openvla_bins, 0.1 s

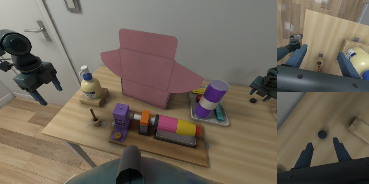R 636 20 626, 39 44 81, 58 57 -59, 48. L -350 11 477, 0 72 70, 24 -68 70, 74. Base. Head -3 44. Camera 521, 0 -72 -70

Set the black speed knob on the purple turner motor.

132 131 136 128 128 128 112 128 128 128 128 128 128 172 128 128 128 128 128
